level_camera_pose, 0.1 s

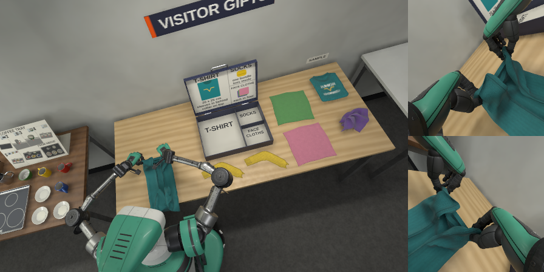R -479 1348 602, -11 99 12, -62 -16 77, 0, tips 16 37 125, 23 52 126, 6 52 127, -13 47 122, -28 49 109. L -623 1349 567, 4 99 15, -26 16 -95, 1, tips 15 -37 125, 21 -52 126, 4 -53 127, -13 -47 122, -27 -49 109. Base. Camera 2270, -14 87 47, 99 16 0
R380837401489599512438484577000t500500500i500500500m500500500r500500500l500500500 L344837392504599515474516405001t500500500i500500500m500500500r500500500l500500500 B500500500

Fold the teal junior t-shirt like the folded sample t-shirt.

R381833397488598514439482577000t503534483i496480491m500488494l500501500 L345833388505598517474518405000t504465484i499522490m501512494
